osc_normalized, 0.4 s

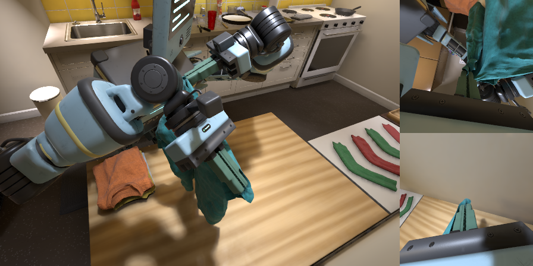R 638 -236 364, 79 5 -61, 6 -100 0, 2. L 424 -119 435, -40 -82 -41, 90 -44 0, 3. Base. Camera 704 -424 648, -46 57 -68, 75 66 4

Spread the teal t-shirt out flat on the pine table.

[0.066, 0.161, -0.214, -0.005, 0.038, 0.031, 1.00, 0.084, 0.215, -0.254, 0.088, -0.046, -0.001, 1.00, 0.000, 0.000, 0.000]
